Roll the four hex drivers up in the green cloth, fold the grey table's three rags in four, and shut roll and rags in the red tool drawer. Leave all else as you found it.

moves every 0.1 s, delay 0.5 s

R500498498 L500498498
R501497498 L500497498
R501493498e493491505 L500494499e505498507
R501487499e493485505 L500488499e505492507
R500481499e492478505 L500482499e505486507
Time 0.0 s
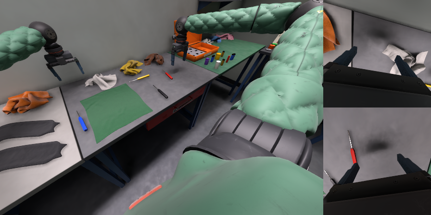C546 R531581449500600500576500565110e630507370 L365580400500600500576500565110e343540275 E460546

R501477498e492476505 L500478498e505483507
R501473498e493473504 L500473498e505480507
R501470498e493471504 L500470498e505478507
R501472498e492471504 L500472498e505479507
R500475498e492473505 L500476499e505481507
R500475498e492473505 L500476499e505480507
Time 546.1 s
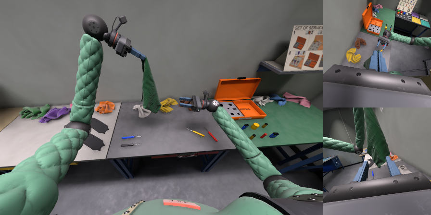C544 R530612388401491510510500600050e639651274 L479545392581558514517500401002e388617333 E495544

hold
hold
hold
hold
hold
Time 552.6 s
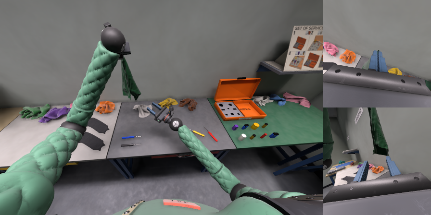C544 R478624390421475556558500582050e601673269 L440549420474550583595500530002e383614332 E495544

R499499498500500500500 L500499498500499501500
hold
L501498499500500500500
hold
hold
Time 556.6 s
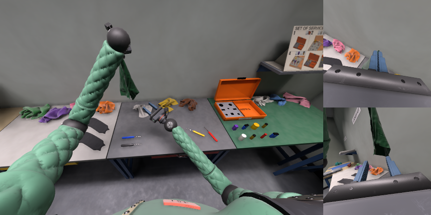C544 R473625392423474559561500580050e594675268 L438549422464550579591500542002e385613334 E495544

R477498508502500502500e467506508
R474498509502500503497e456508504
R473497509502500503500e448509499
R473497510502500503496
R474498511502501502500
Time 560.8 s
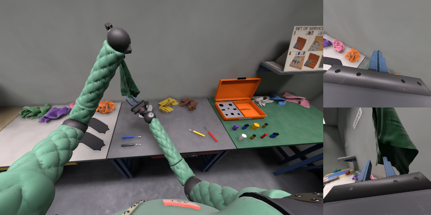C544 R438621410427463557561500579034e546676278 L438549421464550579591500542002e385613334 E495544

hold
hold
hold
hold
hold
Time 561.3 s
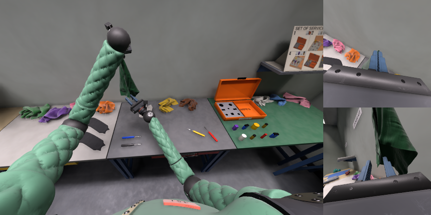C544 R438620411426463557561500579034e546676278 L438549421464550579591500542002e385613334 E495544

R501498499500500500482
hold
hold
hold
R502498498500500500484
hold
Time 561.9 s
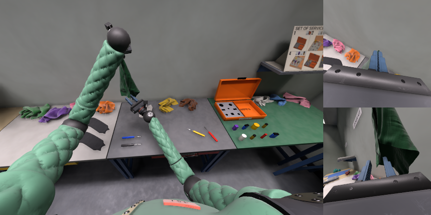C544 R438620411427463557561500579034e546676278 L438549421464550579591500542002e385613334 E495544

hold
hold
hold
hold
hold
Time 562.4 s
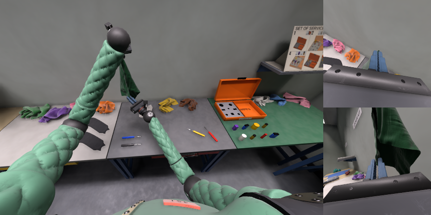C544 R438620410426463557561500579005e547676278 L438549421464550579591500542002e385613334 E495544

hold
hold
hold
hold
hold
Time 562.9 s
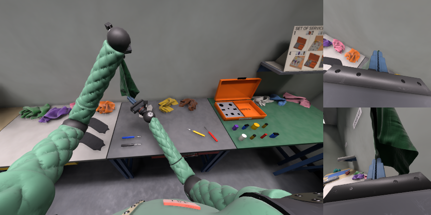C544 R438620410426463557561500579002e547676279 L438549421464550579591500542002e385613334 E495544

R502498498500500499500 L502499499499500500500
R503497495499500498500 L503499499
R505497493497500496500e536494523 L504499500498501499500
R505496490496499495500e537494523 L505499500497501499500
R506494489496499495500e519497510 L505499500496501498500
R505493485495499493500e482506481 L505501499495501498500
R507493481494499491500e459509464 L505502499493502497500e506497504
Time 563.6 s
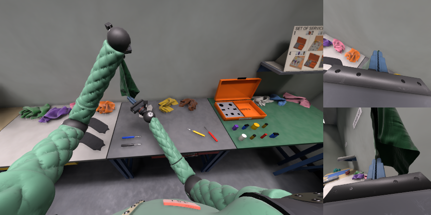C544 R438620410426464557561500579002e550676280 L438549421464551578591500541002e386613334 E495544

R509494479492499489500e456507462 L509501500493503497500e481474505
R510495479491499488500 L509502501493503497500e452447503
R511495480491499488500e482501486 L505505501492502497500e456452501
R511496481492500489500e492500495 L505508500491502496500e485480501
R512495482492500489500e493499498 L510507501491503496500e500494503
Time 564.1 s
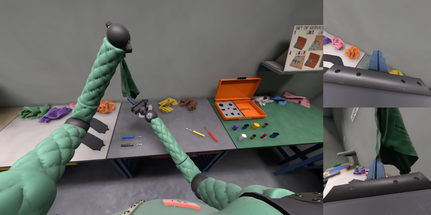C544 R440619404422478558560500580002e551677275 L440551422468558575592500539002e388612336 E495544

R511494481492499489500 L511506501492503497500e499492503
R510494479491500489500e498498506 L509506499492502497500e495488502
R509495479491501489500e499498507 L507506498492502497500e494487502
R509494479492503489500e494498505 L508507498491503497500e495488502
R509494480492503489500e498498510 L508509498491503497500e497491502
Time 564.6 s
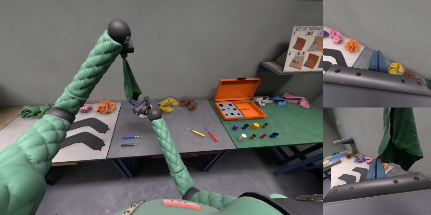C544 R446617394419503559559500581002e542679265 L444554423475570567594500535002e376596338 E495544

R510495481491504489500e509497518 L509510498491502497500e499493502
R511495481491504489500e508497520 L510511499492502497500e500494502
R511495481491504490500 L510512499491503497500e497492501
R510495480491504490500 L509513498491503497500e494490500
R509496480491504489500 L508512497492503497500e493487500
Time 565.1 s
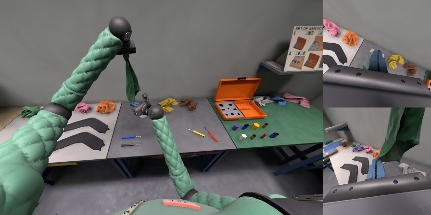C544 R451615384424527559561500579002e540679265 L447559423481580557595500531002e373589339 E495544

R509497480491504489500e500495521 L509514497492503497500e494487501
R510498482491505490500e511494528 L510513497491503498500e495486501
R511498483491506492500e507494524 L510514498491502498500e495485501
R510499483491507493500 L510515497491502498500e495486501
R509499483491508493500 L508516496492502498500e496487501
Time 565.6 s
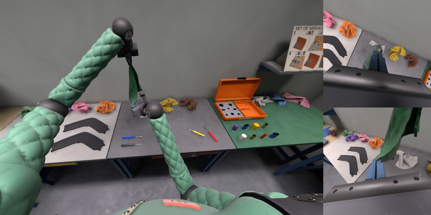C544 R455613375435549558567501574002e539677271 L451566423488589544596500527002e370584339 E495544

R508499483491508492500e492494515 L508517495492503498500e496488500
R509499483491508492500e503492524 L508518495491503498500e497488501
R510500483491508493500e502493523 L509520496491503497500e498488501
R510499485491508494500e495493518 L510520496491502498500e499489502
R500492487e516487539 L508515496494502498500e500492502
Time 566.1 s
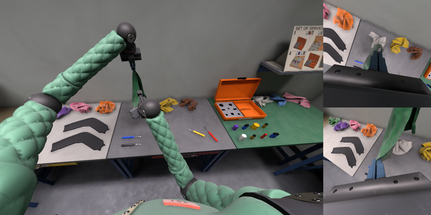C544 R460613366450567555575502566002e539675278 L455574422492595531597500523002e367576339 E495544

R493488490e551473572 L505508497496501499500e501496501
R495493493499500499500e576460590 L504503498498501499500e502499501
R506502496497501498500e585447590 L504504498498501500500e502500502
R516508498495503497500e575445573 L504504498498501500500e502499501
R514506497495503498500e545463542 L503503497e502499501
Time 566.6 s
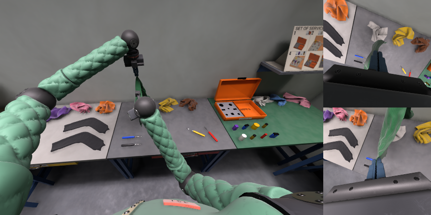C544 R463612358465579551583501555002e542672290 L459585420497599517598500519002e366569340 E495544

R507502495496502498500e517483518 L502503496498501499500e502500502
R502499493497501498500e503494507 L501503496e503500502
R502499495498502498500e502495505 L501503497498500499500e504499503
R504500493497504499500e507488511 L505509497496501500500e506497505
R508500488494507498500e518470528 L509518496492502499500e508494506
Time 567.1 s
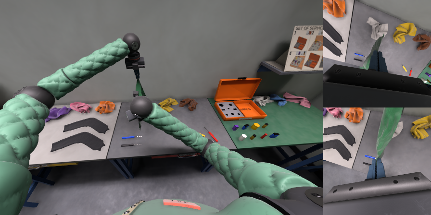C544 R465614356471582549586500551002e575649326 L460588419498599513598500518002e364568339 E495544

R512500485493509498500e526452541 L512525495490503499500e510499507
R512501484493510497500e526447542 L511528493489503499500e512509506
R512503483492511497500e522450536 L511532491489503499500e514518506
R511502482492511497500e517455529 L510533490489503498500e515521505
R510502483493510498500e514464521 L510531490490503498500e514514506
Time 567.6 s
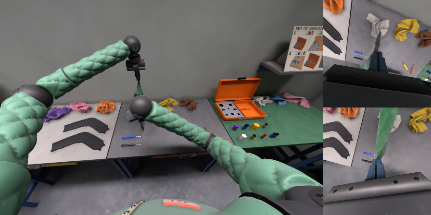C544 R467614353477586545589500546002e579643334 L462593419499600506599500516002e365566340 E495544

R510502484493509498500e513470516 L510529490491503499500e512504507
R509503488494507498500e511478511 L508521493494502499500e510499507
R507501492496504499500e508484508 L506513496496501499500e510502504
R504500495498502499500e507490505 L504507497497501500500
R502499497 L502503498
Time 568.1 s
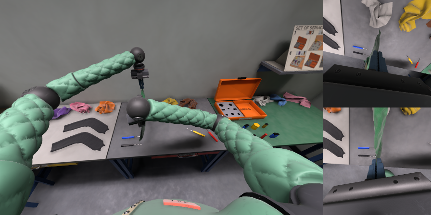C544 R472616345488592538596500529002e587619350 L466610414502599486599500511002e369572341 E495544

hold
hold
hold
hold
hold
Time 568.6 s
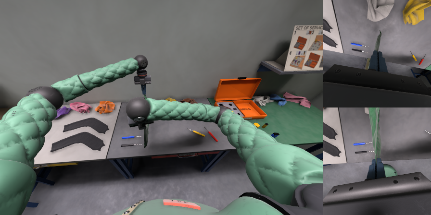C544 R474617341493594533598499522002e589612354 L468617413502598479600500508002e371571343 E495544

hold
hold
hold
hold
hold
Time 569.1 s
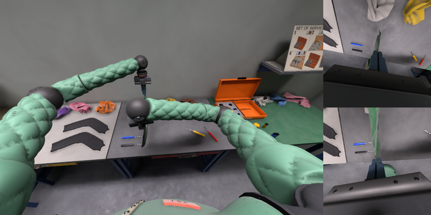C544 R474617342493594533598499522002e589612354 L468617413502598479600500508002e371571343 E495544

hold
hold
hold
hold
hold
